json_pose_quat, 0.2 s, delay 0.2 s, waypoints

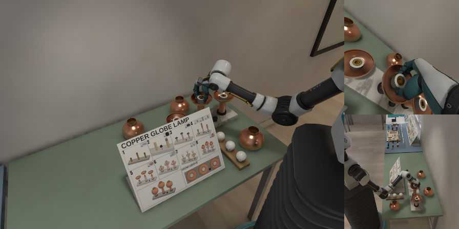R 526 -401 195, 0 1 -100, 80 -59 0, 34, tips 14 21 124, 25 71 125, 6 71 125, -10 43 56, -22 42 51. Base. Camera 314 513 857, 30 -71 -64, -94 -35 -5
{"arm": {"position": [0.526, -0.401, 0.195], "rotation": [0.003, -0.893, -0.451, -0.002], "gripper": 0.034, "thumb": [0.014, 0.021, 0.124], "index": [0.025, 0.071, 0.125], "middle": [0.006, 0.071, 0.125], "ring": [-0.010, 0.043, 0.056], "little": [-0.022, 0.042, 0.051]}, "base": [0.000, 0.000, 0.000]}

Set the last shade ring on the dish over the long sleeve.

{"arm": {"position": [0.525, -0.400, 0.192], "rotation": [0.001, -0.999, 0.035, 0.002], "gripper": 0.020, "thumb": [0.019, 0.045, 0.118], "index": [0.022, 0.059, 0.123], "middle": [0.006, 0.060, 0.122], "little": [-0.021, 0.041, 0.052]}}
